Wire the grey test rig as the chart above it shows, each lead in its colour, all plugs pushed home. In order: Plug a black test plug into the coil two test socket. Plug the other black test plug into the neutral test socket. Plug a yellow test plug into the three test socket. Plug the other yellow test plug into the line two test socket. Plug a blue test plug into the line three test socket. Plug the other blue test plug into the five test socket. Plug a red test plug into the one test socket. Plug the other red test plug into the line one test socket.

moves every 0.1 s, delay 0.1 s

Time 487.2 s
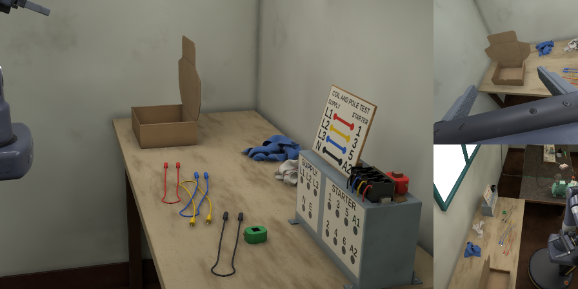C518 R373541680574539554558504418110e367498576

hold
B502497500
B508490500
B517481500
R503500498 B525472500
B531464500
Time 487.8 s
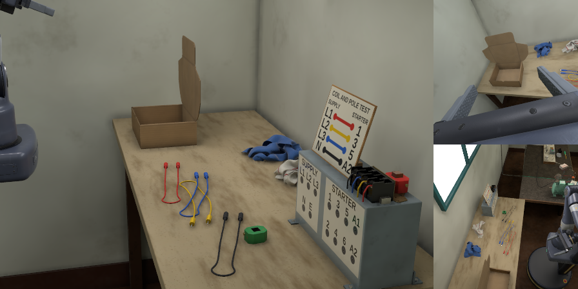C518 R379541676574539554558503418110e372497573

B535459500
B538455500
B540453500
B541452500
B539455500
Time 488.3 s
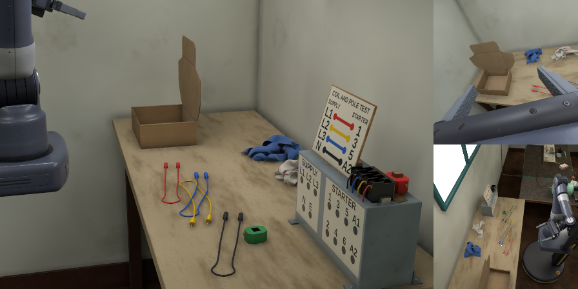C518 R406541658574539554558503418110e397497556

B535459500
B530465500
B523473500
B516481500
B509490500
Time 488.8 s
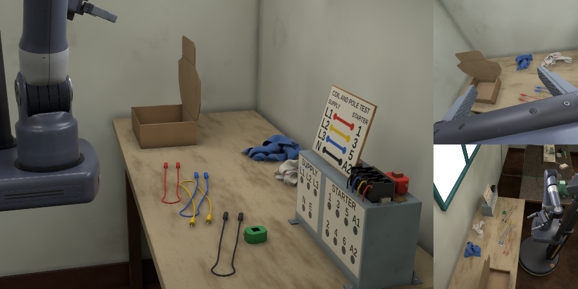C518 R427541643574540554558504418110e420498540

hold
hold
hold
hold
R502501499500500500460
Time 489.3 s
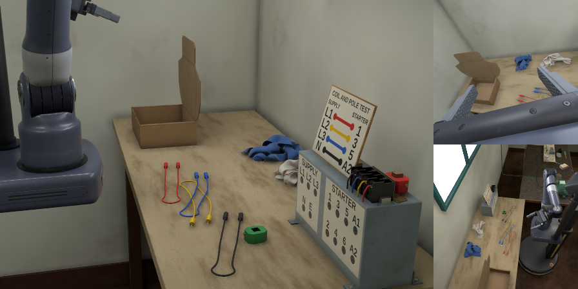C518 R428541643574539554558503418110e422497538

R507506495500500500460
R514512490500501501460
R524520483498505503460
R532527477497509505460
R536532473495514508460
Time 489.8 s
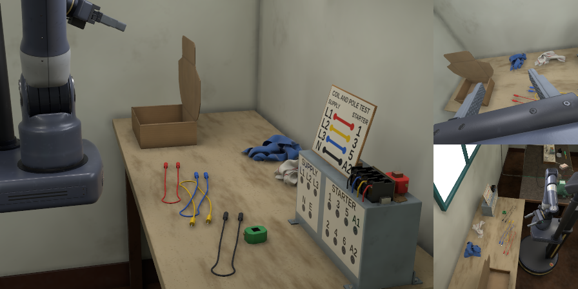C518 R437548637576543550553503416075e419500533

R537534470494519512460
R536535469494524516463
R535536469494528518500
R534536470496529519500
R532536471498529520500
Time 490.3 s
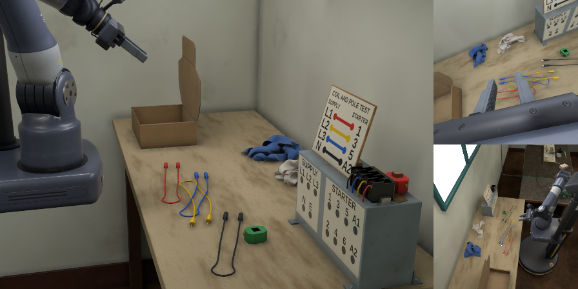C518 R456568621574567512513503401030e394496537

R531536471500530521500
R530536472503530520500
R531537473505530520500
R530535475507529519500
R530535476509529518500
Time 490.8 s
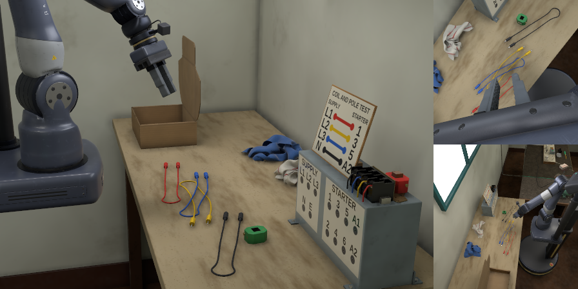C518 R473588605541590483458502409025e394488568

R530536476511530517500
R530536477513530515500
R530535479514529513500
R531535480516529511500
R531535481517529510500
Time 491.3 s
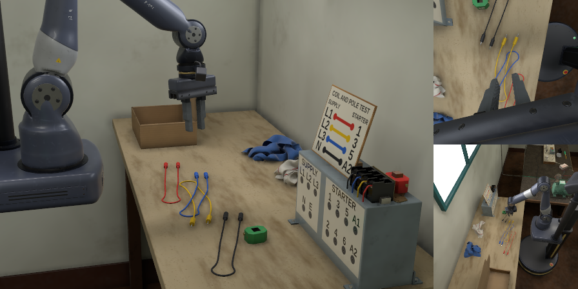C518 R489607593505600495416501447025e424490583

R532535481518529508500
R532535482519528505500
R533536483517526503500
R532537484514522501500
R529539487511516500500
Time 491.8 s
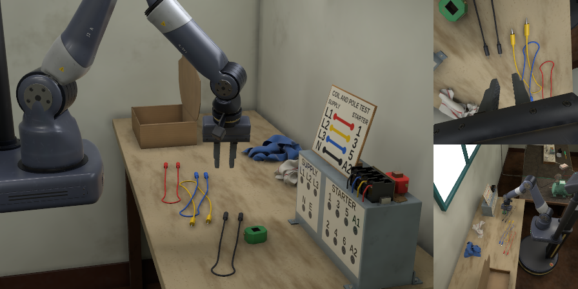C518 R507627583498596528400499496025e454503573

R525539489507511499500
R515532495503506499500
R507523499501502499500
R502512501
hold
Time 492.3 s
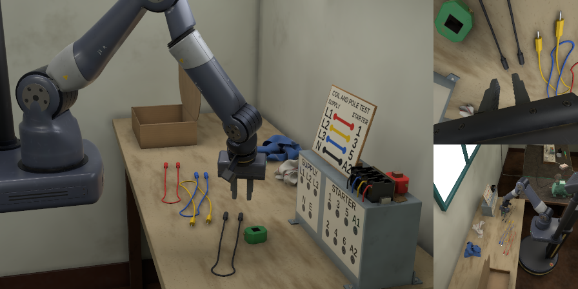C518 R517645579503593537401499511025e471518565

hold
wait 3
R499499500
R498499500
hold
hold
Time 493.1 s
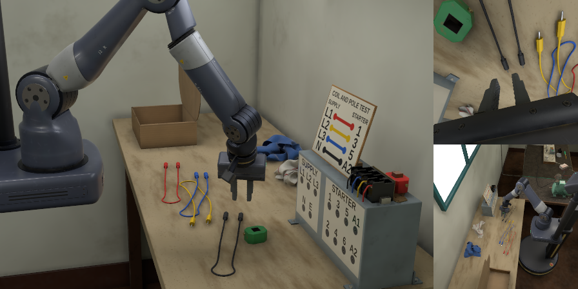C518 R517645579504593537401500510025e471519565

hold
R499507501
R499516502
R499524504
R499528505
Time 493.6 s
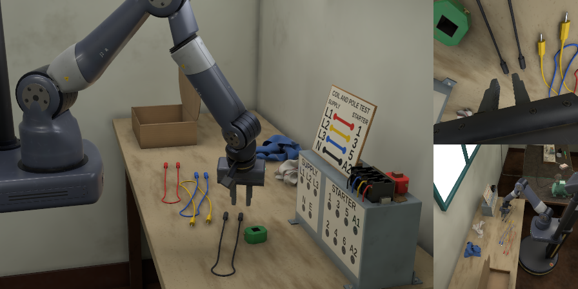C518 R517650580504593537401500510025e473521565

R499524505
R499516504
R499508502
hold
hold
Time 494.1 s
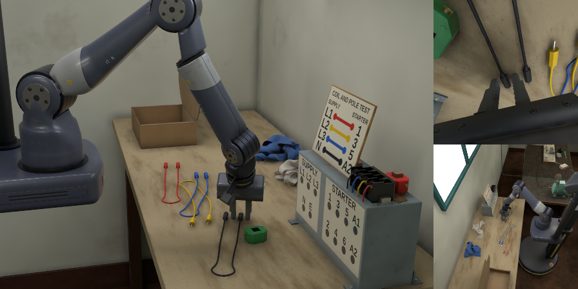C518 R517659582504593537401500510025e479529566

R499499500500500500475
hold
hold
hold
hold
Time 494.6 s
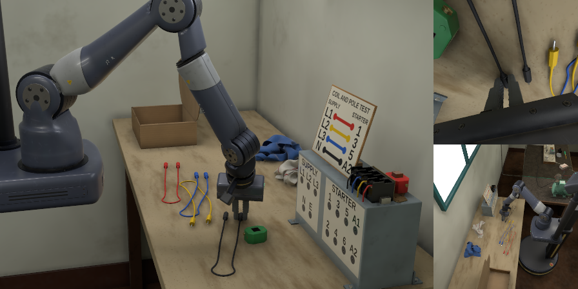C518 R516659582504593537401500510011e479529566

hold
R500490500
R500479499
R501468495500504500500
R504463489500508500500
R513472474500514500500
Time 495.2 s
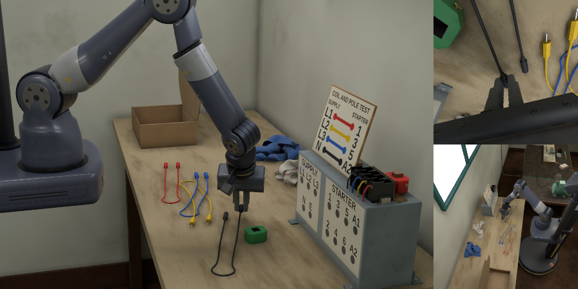C518 R517651581505593537401500513011e474523566

R521486458501520500500
R524496451501523500500
R524500450500524500500
R524502450499525500500
R525502450499525500500
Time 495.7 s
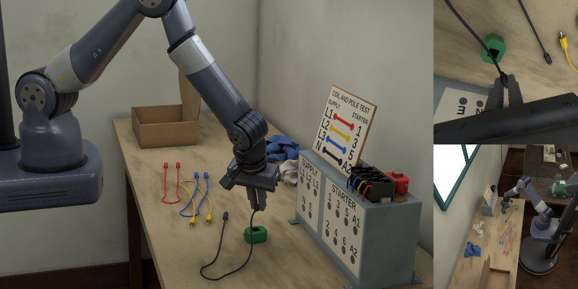C518 R527644560517592534412499548011e470521555

R524503450499524500500
R523503450500524499500
R524503451500525499500
R525503451499524500500
R525503452499523500500
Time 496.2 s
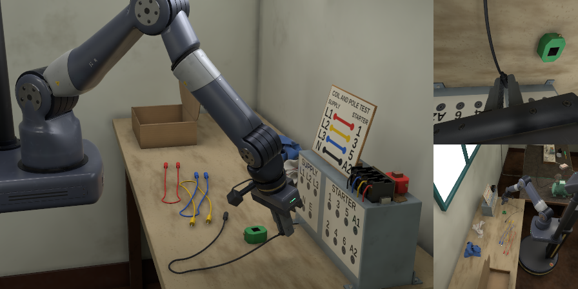C518 R541645532531592522444499583011e472528544

R526503453500521500500
R528503456500516500500
R528503463499509500500
R525501478499504499500
R519500492
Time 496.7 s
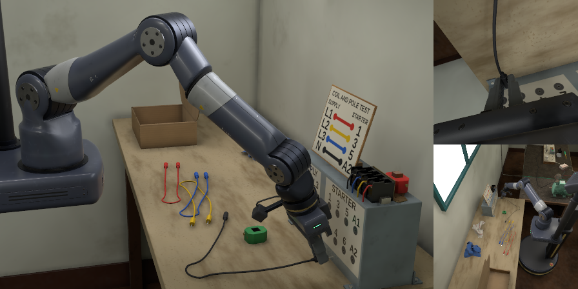C518 R556647507536593511473499596011e476543535

R510499500
hold
hold
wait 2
R500499500
R501498501
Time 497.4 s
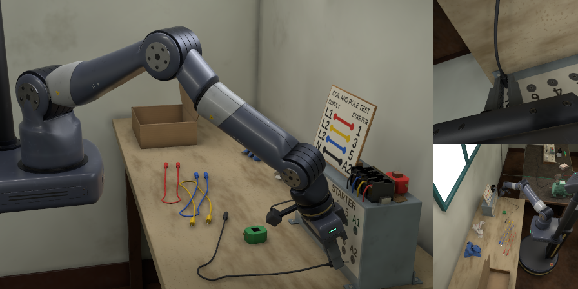C518 R561648505537593510474500597011e478548535

R501497502
R502497502
R502497501
R503498502
R504499502
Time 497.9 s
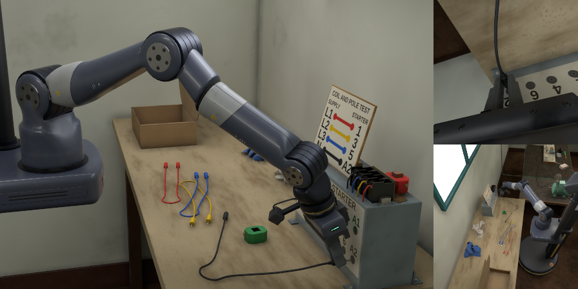C518 R563647506537593510474500597011e478548535

R504499502
R504499502
R505499502
R506499502
R507499502
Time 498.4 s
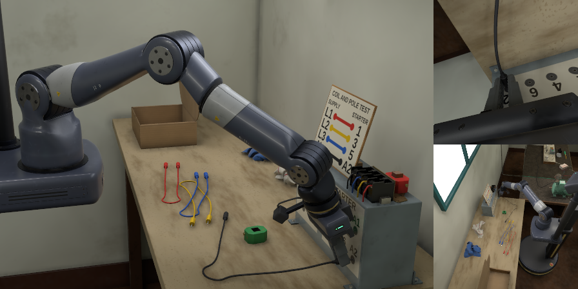C518 R565647506536593510474500597011e479550536

R508499502
R509499503500501499500
R509499503
R509499502
R511500503
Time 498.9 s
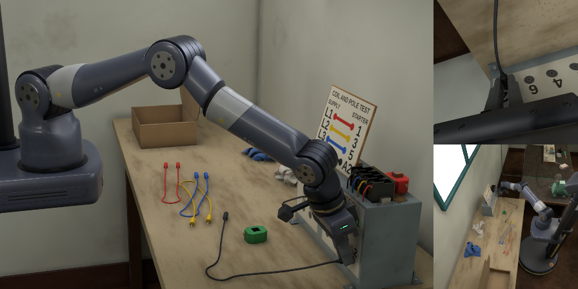C518 R566647507535593510475499597011e480553536

R514500503
R501500500500500499500
hold
hold
hold
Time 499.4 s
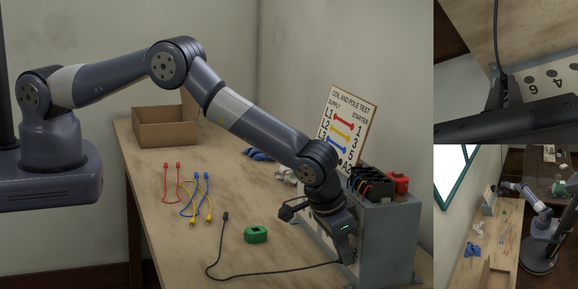C518 R567647507535593510474499597011e480553536

hold
hold
R501499501499500498500
hold
hold
R499499500500500500500
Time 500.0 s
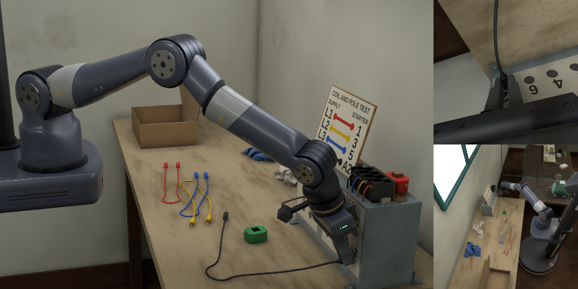C518 R567647507536593510474500597011e480552536

hold
hold
hold
R499499500500500500514
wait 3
R499499501
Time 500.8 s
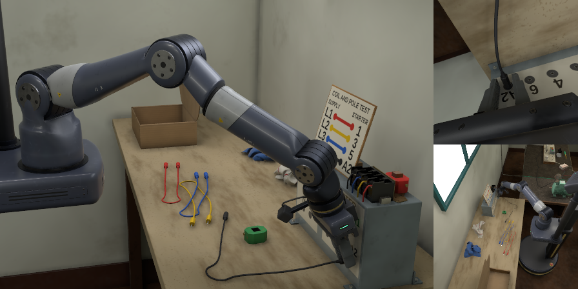C518 R567647507536593510474500597025e480552536

R496493500500500499500
R492484500
R483477508500499499500
R474476520500496500500
R468481531500490500500
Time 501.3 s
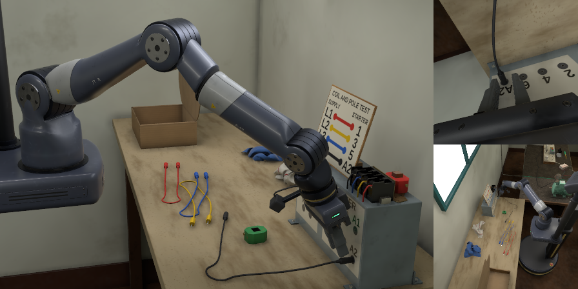C518 R561640509537592510473500596025e477544537

R465489538500483500500
R464495541500479501500
R464498542500477501500
R465501544501475500500
R465503544501475500500
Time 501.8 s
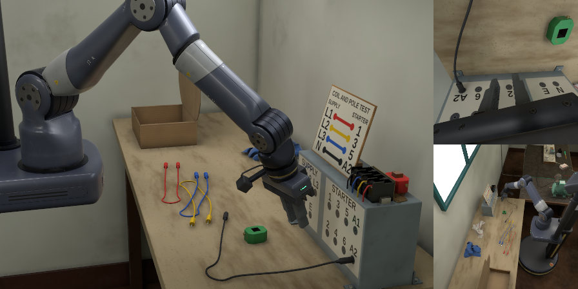C518 R543636530531593522442500581025e470525544

R465504544500475500500
R466504544500475500500
R466505543500475500500
R466506542501476501500
R467507542501477501500
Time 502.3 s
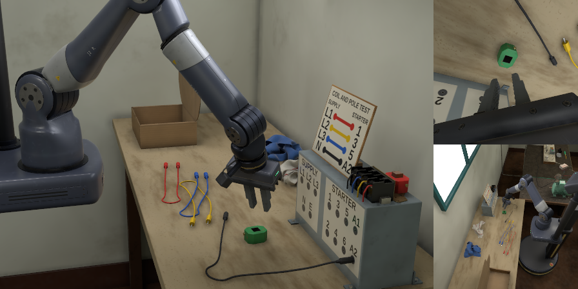C518 R524639554517593533411501545025e467518552

R466508542500477500500
R468509540500480500500
R470511538500486500500
R479513529500492500500
R487513518
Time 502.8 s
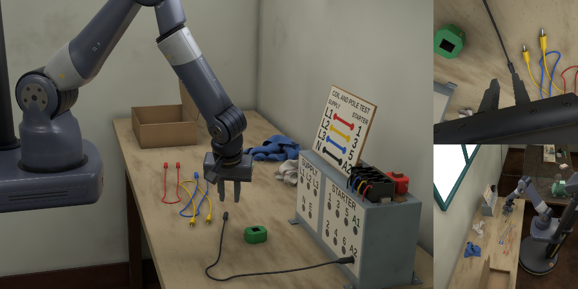C518 R508645576505593537401500512025e467515562

R494508508
R498502502
hold
R500500500
hold
R501504501
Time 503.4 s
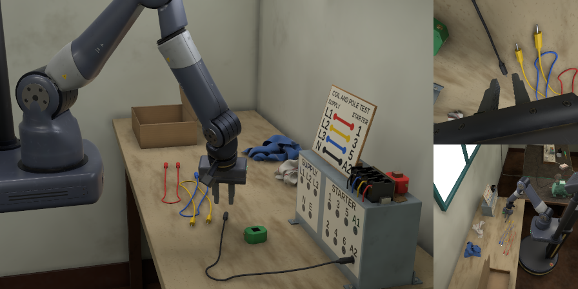C518 R506648580504593537401500511025e469517565

R502511502500499500500
R502518503
R502523504
R501520504
R500514503
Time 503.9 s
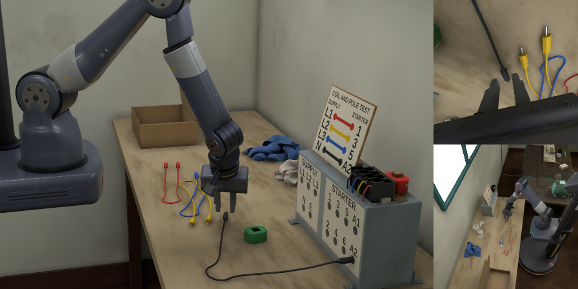C518 R507655581504593537400500510025e474522565

R499507501
hold
hold
R500499500500500500475
hold
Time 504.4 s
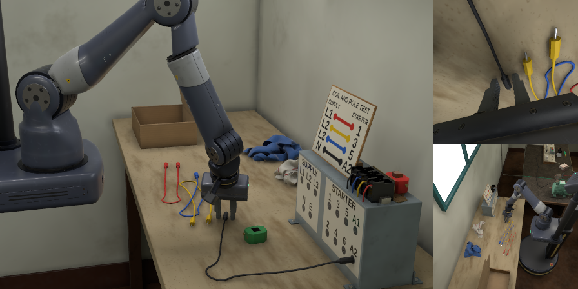C518 R507659582504593537400500510025e476526565

hold
hold
hold
hold
R499492500
R499483500500501500500
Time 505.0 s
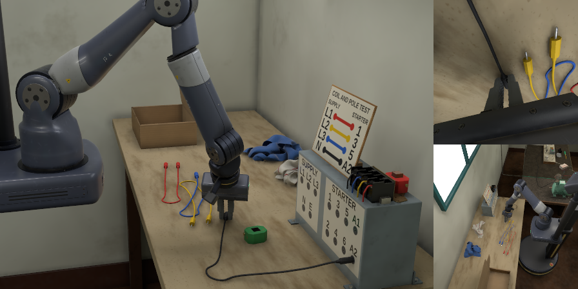C518 R507659582504593537400500510011e476526565

R500473500500508500500
R502469499501517501500
R507472496501522503500
R512480492500524504500
R518489489499524506500
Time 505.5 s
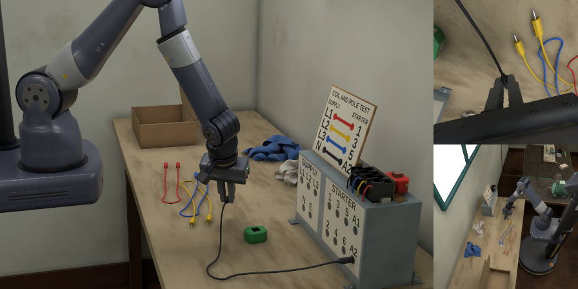C518 R509646581510593536405498531011e468515566

R521496487499524507500
R522501487499524506500
R522503486499525505500
R522504486498525504500
R523504486497525502500
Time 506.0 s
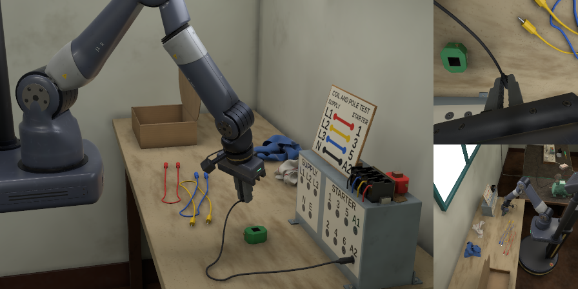C518 R520644574515595529430489571011e469516565

R524503487496524497500
R526503487496523493500
R530503489496521491500
R532503491497516491500
R527501496499509494500
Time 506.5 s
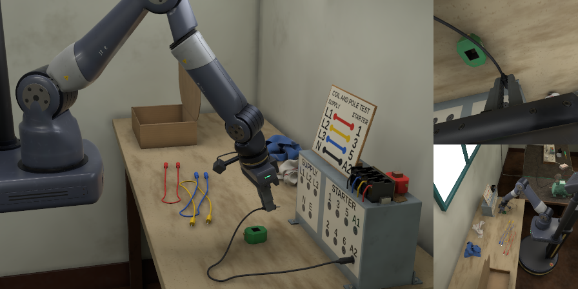C518 R535646567531594514467497594011e472520566

R519499501
R509499502
hold
hold
R499499500
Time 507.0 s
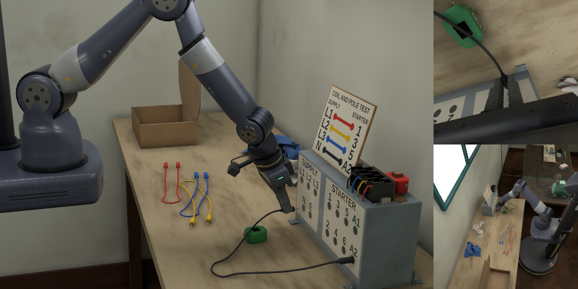C518 R544647567537593510474500597011e475523567

R501499501
R503499502
R504499502
R504499502
R504499501
R504500501
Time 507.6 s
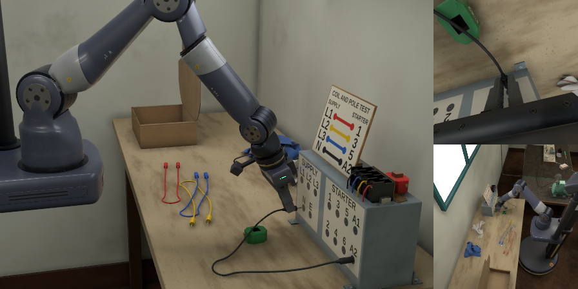C518 R546646568536593510474499597011e475524568

R504500501
R505499502
R505499502
R506499502
R508499503500500499500
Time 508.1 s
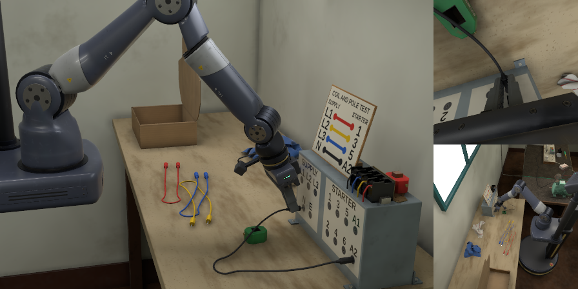C518 R548647568536593510474499597011e476525568

R508499503
R509500503
R511500503
R512500504
R513500504
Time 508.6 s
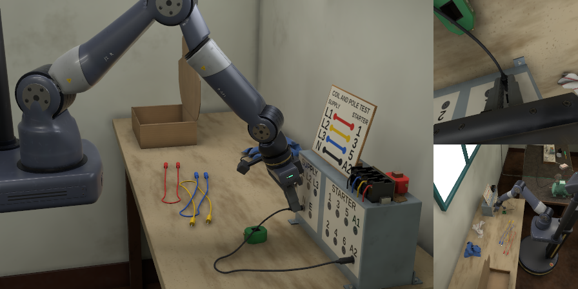C518 R549647568535593510474499597011e477526569

R500500500500500500500
R501500500500500498500
hold
hold
hold
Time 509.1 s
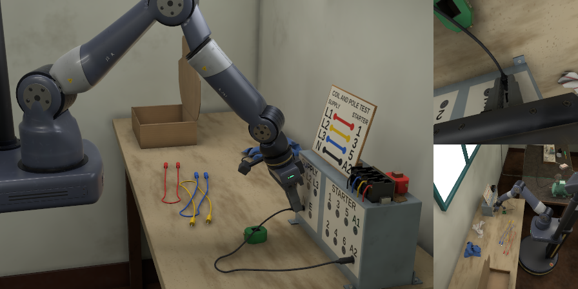C518 R550647569536593510474500597011e477526569

hold
R501499501
R500499501
hold
hold
R500499501500500499514
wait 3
R497495499
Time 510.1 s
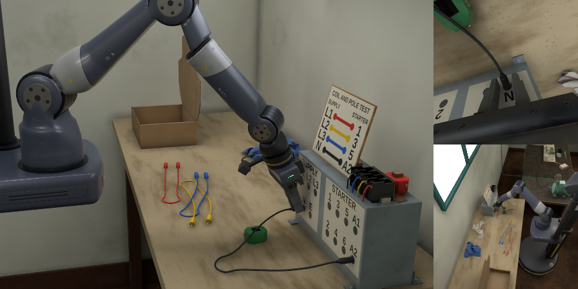C518 R550647569537593509475500597025e477526569

R493488498
R482484500501503503500
R468484503501509509500
R462488505499515512500
R465493505497522513500
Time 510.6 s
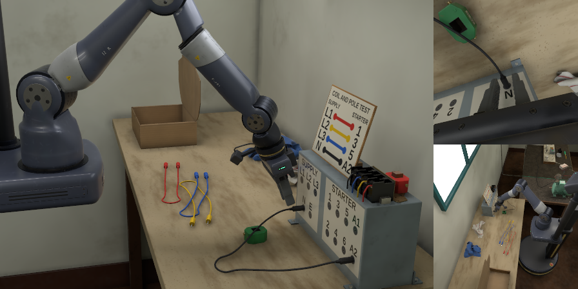C518 R542641569531595508481498598025e472519570

R469497504495526511500
R471498503493528507500
R471498504493530503500
R472497504493530500500
R472498503492530498500
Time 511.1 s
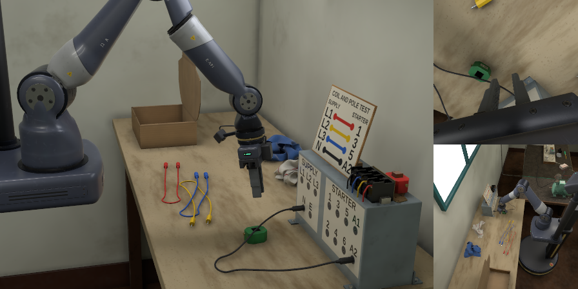C518 R525639572515598489529507596025e467513578

R472498504492530496500
R472499504494530495500
R473500504495529493500
R473500504496529492500
R473500505498530492500
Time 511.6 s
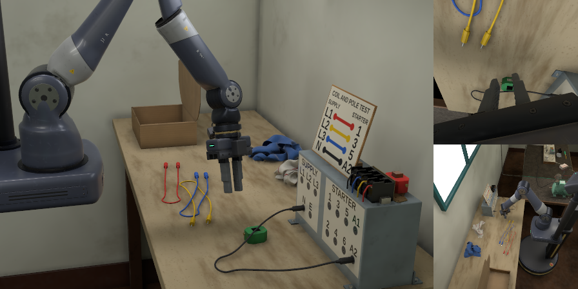C518 R510638574511594469575512565025e462510586

R473502505499530492500
R473503505500530493500
R470506505500529495500
R466512504500527497500
R471516502500521499500
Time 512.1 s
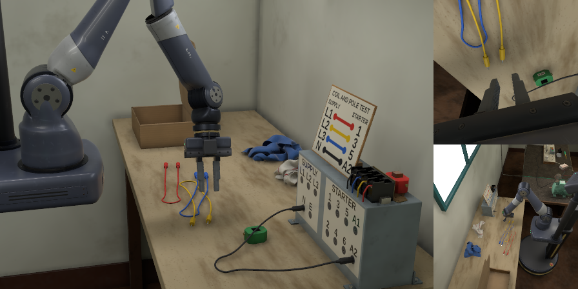C518 R495640578504593462599501515025e460509591

R483518499500512500500
R492514498
R497506499501501500500
R499501500
hold
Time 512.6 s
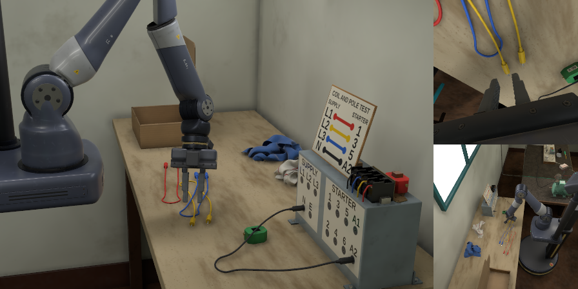C518 R487648578497593463600500494025e464513593

hold
R500499499
R500500499
R500506497
R500512496
R500519494500499500500
R501522493
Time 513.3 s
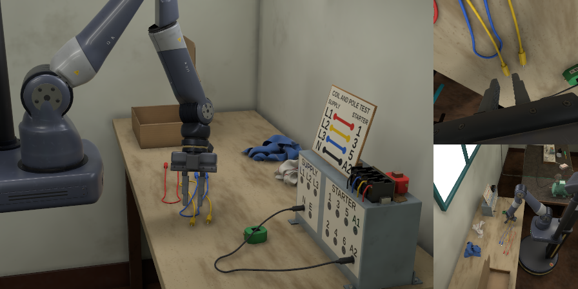C518 R487650577497593463600500494025e466515593

R500519494
R499512496
R499506498
hold
hold
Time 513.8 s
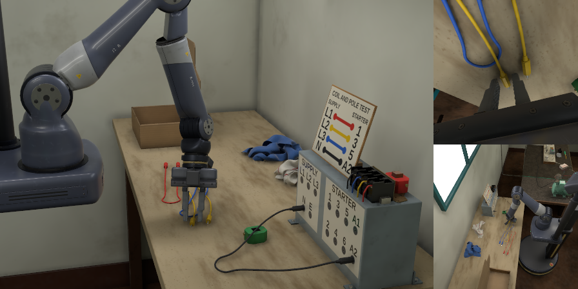C518 R487659575498593463600500495025e472522593

R499499500499500500475
hold
hold
hold
hold
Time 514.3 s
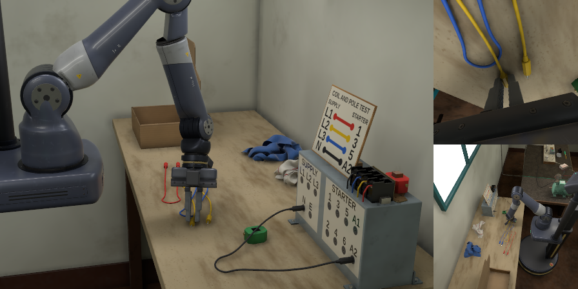C518 R487659575498592462600500495011e472522594

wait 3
R500500499
hold
hold
R500492499
R500481499500499500500
R501469497500495501500
R505462494500489502500
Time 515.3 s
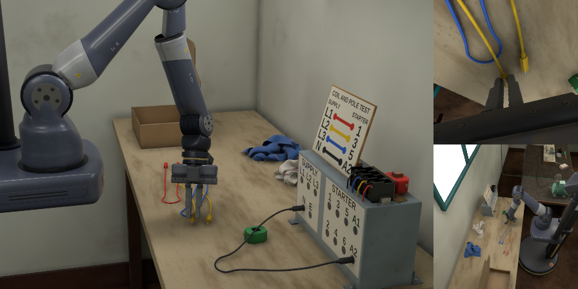C518 R487655574498592462600500495011e470519593

R515468485500482504500
R524478475500476507500
R529486471502473508500
R528490472503472508500
R528492473504472508500
